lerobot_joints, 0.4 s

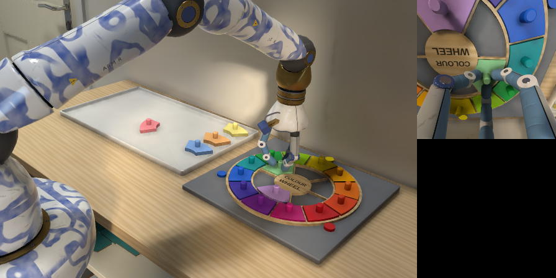R joints 18 58 10 61 -7 62 -70, 648 -129 40, 0 3 -100, 49 87 3, 19, tips 0 -18 146, 16 9 146, -15 8 146. Torso joints 526. Base. Camera -146 -610 543, 67 59 -44, 67 -74 3
{"j1.pos": 17.9, "j2.pos": 58.0, "j3.pos": 9.7, "j4.pos": 61.2, "j5.pos": -7.4, "j6.pos": 61.9, "j7.pos": -69.9, "grip.pos": 14, "thumb_x.pos": 0.0, "thumb_y.pos": -17.7, "thumb_z.pos": 146.3, "index_x.pos": 15.8, "index_y.pos": 8.7, "index_z.pos": 146.1, "middle_x.pos": -15.2, "middle_y.pos": 8.4, "middle_z.pos": 146.4, "t1.pos": 526.4, "forward.pos": 0.0, "left.pos": 0.0, "turn_left.pos": 0.0}

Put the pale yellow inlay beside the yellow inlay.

{"j1.pos": 16.8, "j2.pos": 55.2, "j3.pos": 9.8, "j4.pos": 60.3, "j5.pos": -7.1, "j6.pos": 64.9, "j7.pos": -68.4, "grip.pos": 15, "thumb_x.pos": 0.0, "thumb_y.pos": -17.9, "thumb_z.pos": 146.4, "index_x.pos": 16.2, "index_y.pos": 9.0, "index_z.pos": 146.5, "middle_x.pos": -16.0, "middle_y.pos": 9.1, "middle_z.pos": 146.7, "t1.pos": 526.4, "forward.pos": 0.0, "left.pos": 0.2, "turn_left.pos": 0.0}
